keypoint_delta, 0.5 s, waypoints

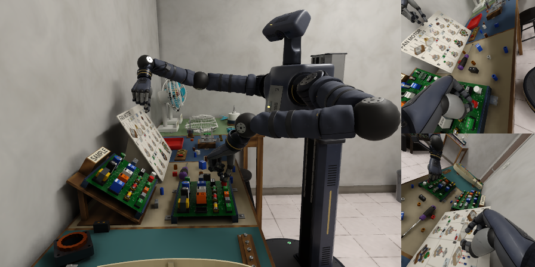R -232 137 1145, 0 100 0, -2 0 -100, 8, tips 15 31 124, 15 63 126, 7 44 74, -10 40 66, -21 39 59. L 67 341 855, -1 100 0, 69 1 -72, 0, tips 14 -40 124, 16 -55 125, 6 -44 73, -10 -40 64, -22 -39 58. Base. Camera 401, -1 21 98, 100 3 0

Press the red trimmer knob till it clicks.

R497501498500500501500500501t500500500i500500500m500500501r500500501l500500500 L496490508507499498501499505t501506500i500495500m500500500r500500500l501500500 B500500500
